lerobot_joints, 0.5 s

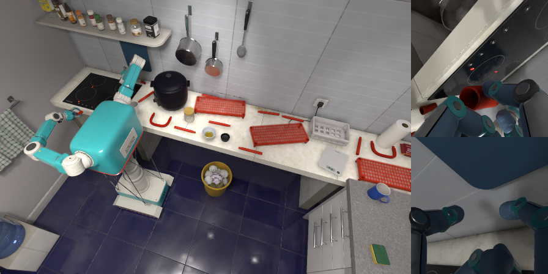R joints 45 115 -92 116 0 -67 -42, 313 -766 142, 43 -87 -25, -13 22 -97, 43, tips 0 -28 124, 33 0 123, 0 28 123, 17 0 79. L joints 86 14 -75 72 -71 41 57, 446 -194 128, -7 -76 -64, 100 -10 0, 18, tips 0 13 123, -17 0 79, 0 -18 126, -33 0 123. Torso joints 414. Base. Camera -804 629 1408, 14 -56 -82, -97 -26 1
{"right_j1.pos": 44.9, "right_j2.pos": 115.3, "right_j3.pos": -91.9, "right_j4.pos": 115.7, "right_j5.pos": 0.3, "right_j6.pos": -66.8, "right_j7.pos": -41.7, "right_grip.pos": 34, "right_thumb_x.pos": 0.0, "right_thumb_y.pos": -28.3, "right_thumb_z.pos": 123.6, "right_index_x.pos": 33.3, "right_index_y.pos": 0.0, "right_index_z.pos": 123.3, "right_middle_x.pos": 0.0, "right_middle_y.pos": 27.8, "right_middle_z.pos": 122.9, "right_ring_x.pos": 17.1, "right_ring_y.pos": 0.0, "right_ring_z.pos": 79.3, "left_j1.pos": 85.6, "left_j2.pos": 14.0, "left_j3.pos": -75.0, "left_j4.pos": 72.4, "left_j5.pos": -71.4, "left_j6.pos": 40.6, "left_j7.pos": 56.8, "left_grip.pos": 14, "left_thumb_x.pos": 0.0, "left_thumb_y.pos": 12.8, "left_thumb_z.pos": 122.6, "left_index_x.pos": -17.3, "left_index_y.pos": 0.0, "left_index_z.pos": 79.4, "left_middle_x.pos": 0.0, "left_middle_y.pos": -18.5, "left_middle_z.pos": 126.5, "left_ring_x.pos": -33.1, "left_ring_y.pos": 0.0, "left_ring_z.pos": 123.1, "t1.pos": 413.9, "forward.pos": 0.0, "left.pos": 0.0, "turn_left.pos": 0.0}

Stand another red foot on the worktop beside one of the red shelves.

{"right_j1.pos": 38.6, "right_j2.pos": 116.4, "right_j3.pos": -95.5, "right_j4.pos": 111.8, "right_j5.pos": -17.3, "right_j6.pos": -64.7, "right_j7.pos": -45.1, "right_grip.pos": 34, "right_thumb_x.pos": 0.0, "right_thumb_y.pos": -28.2, "right_thumb_z.pos": 123.6, "right_index_x.pos": 33.6, "right_index_y.pos": 0.0, "right_index_z.pos": 123.8, "right_middle_x.pos": 0.0, "right_middle_y.pos": 27.9, "right_middle_z.pos": 122.9, "right_ring_x.pos": 17.3, "right_ring_y.pos": 0.0, "right_ring_z.pos": 80.0, "left_j1.pos": 85.6, "left_j2.pos": 14.0, "left_j3.pos": -75.0, "left_j4.pos": 72.4, "left_j5.pos": -71.4, "left_j6.pos": 40.6, "left_j7.pos": 56.8, "left_grip.pos": 3, "left_thumb_x.pos": 0.0, "left_thumb_y.pos": 8.6, "left_thumb_z.pos": 120.6, "left_index_x.pos": -17.3, "left_index_y.pos": 0.0, "left_index_z.pos": 79.3, "left_middle_x.pos": 0.0, "left_middle_y.pos": -12.7, "left_middle_z.pos": 124.5, "left_ring_x.pos": -33.1, "left_ring_y.pos": 0.0, "left_ring_z.pos": 123.7, "t1.pos": 413.9, "forward.pos": 0.0, "left.pos": 0.0, "turn_left.pos": 0.0}
